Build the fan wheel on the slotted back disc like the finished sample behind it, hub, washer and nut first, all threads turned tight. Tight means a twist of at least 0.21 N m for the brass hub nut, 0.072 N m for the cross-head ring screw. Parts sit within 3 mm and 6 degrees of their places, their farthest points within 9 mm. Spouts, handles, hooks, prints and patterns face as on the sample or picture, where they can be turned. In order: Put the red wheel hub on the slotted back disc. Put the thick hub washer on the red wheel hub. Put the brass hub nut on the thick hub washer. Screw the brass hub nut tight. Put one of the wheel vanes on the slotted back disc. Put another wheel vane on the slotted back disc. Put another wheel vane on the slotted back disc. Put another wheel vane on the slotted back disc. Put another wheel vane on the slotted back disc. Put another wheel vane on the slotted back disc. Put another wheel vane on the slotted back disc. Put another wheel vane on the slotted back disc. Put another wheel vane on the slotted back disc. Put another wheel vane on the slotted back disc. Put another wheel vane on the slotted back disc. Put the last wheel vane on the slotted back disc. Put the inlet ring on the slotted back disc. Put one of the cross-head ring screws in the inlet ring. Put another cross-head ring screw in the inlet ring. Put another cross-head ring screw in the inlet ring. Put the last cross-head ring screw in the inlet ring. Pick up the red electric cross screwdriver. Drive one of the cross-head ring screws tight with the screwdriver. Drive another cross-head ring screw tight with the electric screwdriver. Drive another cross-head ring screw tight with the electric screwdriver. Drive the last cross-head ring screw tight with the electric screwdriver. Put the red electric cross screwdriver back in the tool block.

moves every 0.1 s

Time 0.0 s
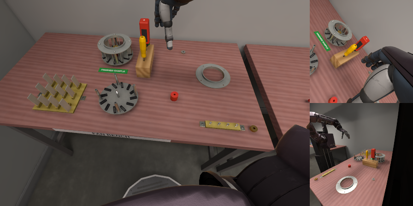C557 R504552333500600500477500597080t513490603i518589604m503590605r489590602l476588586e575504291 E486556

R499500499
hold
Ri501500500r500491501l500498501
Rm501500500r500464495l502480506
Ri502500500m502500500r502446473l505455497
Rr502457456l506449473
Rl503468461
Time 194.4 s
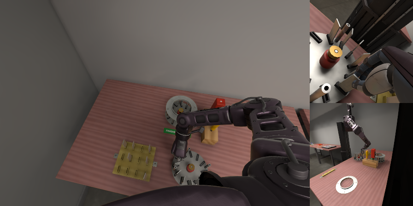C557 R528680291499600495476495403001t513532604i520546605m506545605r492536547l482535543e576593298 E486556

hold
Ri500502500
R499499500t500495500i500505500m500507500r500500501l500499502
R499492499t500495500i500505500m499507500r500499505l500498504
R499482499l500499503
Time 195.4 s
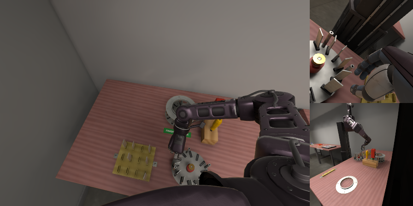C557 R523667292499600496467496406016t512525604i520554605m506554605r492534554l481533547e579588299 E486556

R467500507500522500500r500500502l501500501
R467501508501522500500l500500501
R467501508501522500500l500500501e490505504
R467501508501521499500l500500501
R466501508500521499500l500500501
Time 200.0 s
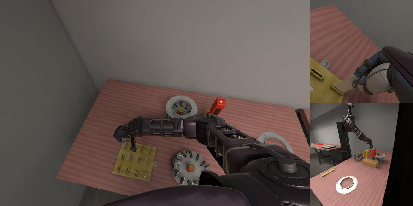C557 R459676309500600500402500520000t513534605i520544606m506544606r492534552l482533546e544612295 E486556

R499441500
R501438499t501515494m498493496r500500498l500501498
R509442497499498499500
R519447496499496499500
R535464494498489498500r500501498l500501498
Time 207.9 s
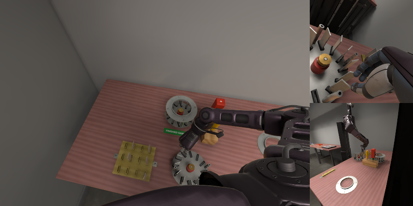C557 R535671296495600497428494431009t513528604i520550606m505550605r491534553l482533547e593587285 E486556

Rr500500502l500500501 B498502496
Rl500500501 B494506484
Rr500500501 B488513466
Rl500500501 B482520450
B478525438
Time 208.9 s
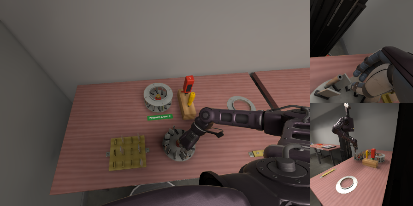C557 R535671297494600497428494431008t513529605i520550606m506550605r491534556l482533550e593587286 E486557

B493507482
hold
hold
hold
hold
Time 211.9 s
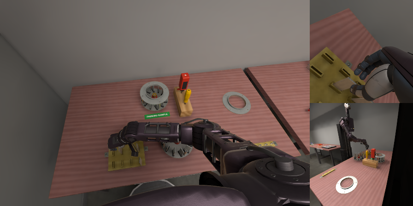C557 R454678300499600510401500486017t513525604i520554606m506554605r491534556l482533550e540615291 E486556

hold
R499504499
R498509499501500501500t500502500i500498500m500499500
R498512499t500505499i499496499m500497499r500500499
R499512499t500503500i500497500m500497500r501500500
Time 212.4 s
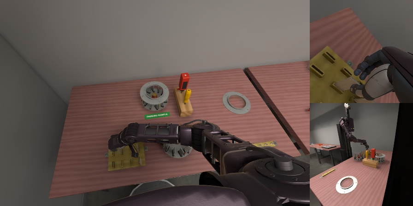C557 R454681300498599511401500486014t513526604i520552606m506553605r491534556l482533550e539616290 E486556

R499508499t500505499i499496499m500497499r500500499
Rt500499500i500499500m500501500r500500501
Rt500499500m499500500r499500500
Rt500502501i500496501m500496501
Ri500495500m500496500
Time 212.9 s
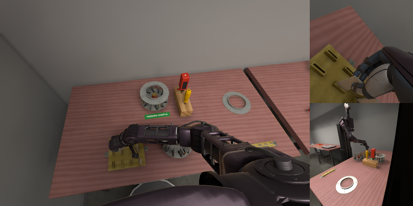C557 R454683300498599511401500486007t513529605i520548606m505549605r491534556l482533550e539617289 E486556

Rt500504500i500494499m500495500
Rt500506500i500494499m500495500
R499499500m500495500
R499492500t500502499i500499499m500499499
R499483500t501508497i499497498m500498498r500500499l500500499
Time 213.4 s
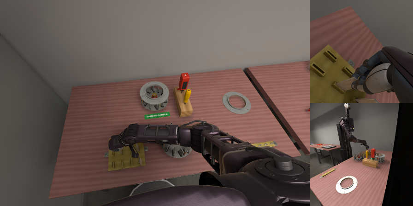C557 R454681300498599511401500486001t513531605i520544605m505545605r491534555l482533550e539616289 E486556

R499466499t501514494i498495497m499496497r501500497l500500498
R500453499t502515494i498493497m499495497
R500443500i498492497m499494497l501500498
R501442500r500500498l501500498
R505442502r500500498
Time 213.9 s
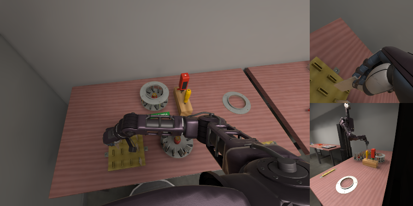C557 R454657300498599511401499486000t513534604i520544605m505545605r492534552l483533547e543612295 E486556

R513447505500499500500r500500498l500500498
R529462511500496502500
R544478517501493504500r500500498l500500498
R554491521501492505500
R556497522501492506500
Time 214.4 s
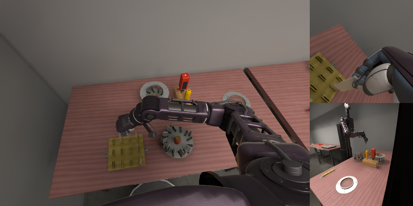C557 R472643307492599512403494477000t513534604i520544605m505545605r492533549l482533545e560602300 E486556

R556500522501492506500r499501498l500501499
R555501522502492506500
R556501522502491506500
R556500522502491506500
R556500522502492506500r500501499l500501499
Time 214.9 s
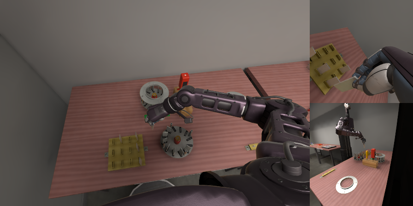C557 R499643318480597513408485464000t513534604i520544605m505545605r491534548l482534544e583590294 E486556

R555500522501492506500
R556501522501491506500
R554502521502491506500
R549509519502492505500
R541518517502494504500e500502498
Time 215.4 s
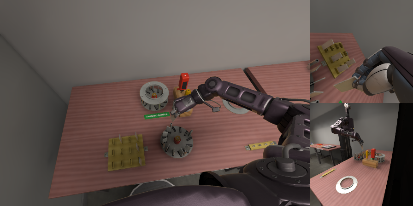C557 R524646328469594512415478452000t513534604i520544605m505545605r492535547l482535543e592585287 E486556

R527529511501496502500
R514536506
R504541501
R500541500
R499541499
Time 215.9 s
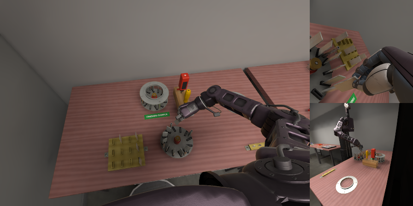C557 R530664331467594511417477450000t513534604i520544605m505545605r492535547l482535543e586593288 E486556

R499540499
R499533499
R499525499
R500513499
R499505499
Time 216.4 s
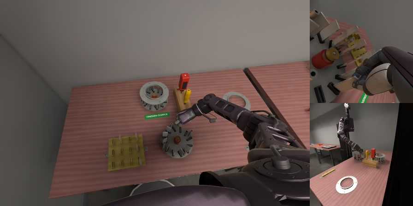C557 R530676330467594511417477450000t513534604i520544605m505545605r492535547l482535543e578602288 E486556

hold
hold
R499499500
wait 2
R499500499500502500500t501513495i498491496r500501500
R499500498500504501500
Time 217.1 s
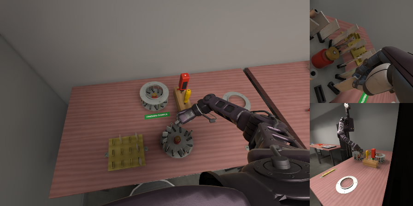C557 R530677330467594512416477451000t512533604i520543605m505545605r492535547l482535543e577602288 E486556

R499500498500505501500
R499501498
R499502499
R499502499
R499502499
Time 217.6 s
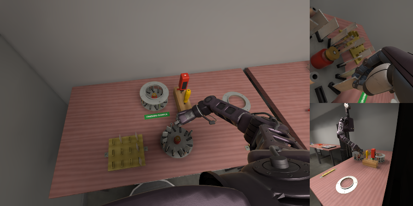C557 R530677330467593513414476454000t512533604i521543605m505545605r492536547l482535543e578602287 E486556

R499502499
R500502498
R500502497501500499500
R499500499500500500500
hold
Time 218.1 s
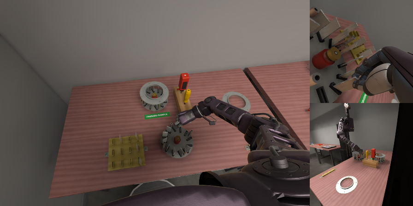C557 R530678330467593513414476454000t512533604i521543605m505545605r492536547l482535543e578602287 E486556

hold
Rt503514495
R499500500
hold
hold
R499498499
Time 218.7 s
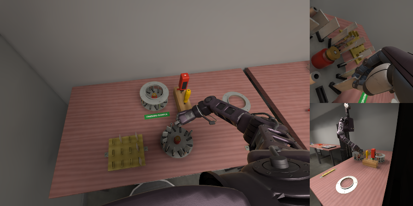C557 R530678330467593513414476454000t512533604i521543605m505545605r492536547l482535543e578603287 E486556

R499495499
R499494501
R499496503499500500500
hold
hold
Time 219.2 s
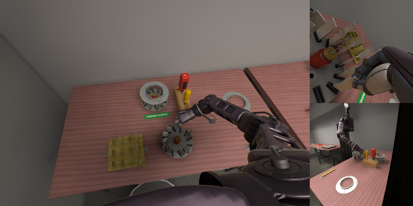C557 R530676331467594512414476454000t512533604i521543605m505545605r492536547l482535543e578602288 E486556

hold
hold
R499500498500502501500i497491496m500495498
R499500497500506502500
R499501497500507502500
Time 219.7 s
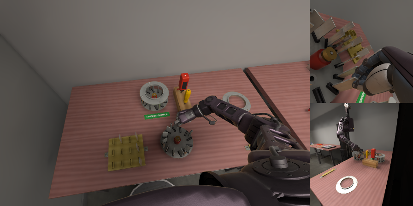C557 R530676331466593514413474458000t512533604i521543605m505545605r492536547l482535543e579602286 E486556

R499501498
R499502499
R499502500
R499502500
R499502499
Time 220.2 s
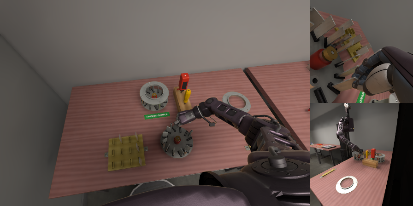C557 R530678330466593514412474460000t512533604i521542605m505545605r492536547l482535543e579603285 E486556

R500501498501500499500
R500501497
R498502497500500496500t504514494m500494497
R495502499499501493500
R500500500500500501500
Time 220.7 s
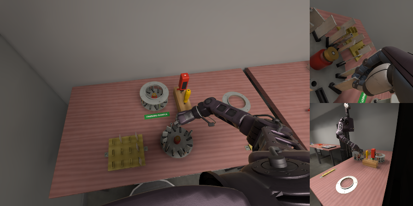C557 R529678330471594515411479461000t512533604i521542605m505545605r492536547l482535543e580602286 E486556

hold
R501501499
hold
R499500499500500499500
hold
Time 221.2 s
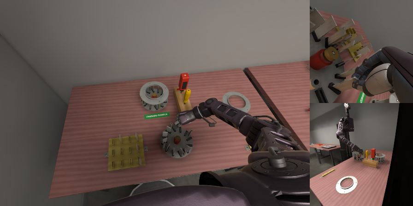C557 R530678330467593515412475460000t513533604i521542605m506545605r492536547l482535543e579603285 E486556

R499500499
R499498499
R499495499
R499495501
R499497502
